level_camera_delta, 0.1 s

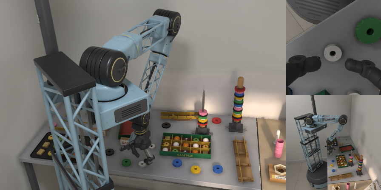R -74 1210 1365, -1 100 1, -69 -2 73, 40, tips 0 -33 158, 30 125 157, 0 30 160, -30 124 157. Base. Camera 2009, -3 51 86, 100 6 0

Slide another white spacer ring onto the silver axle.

R500524501500500500499t500500500i500500500m500500500r500500500
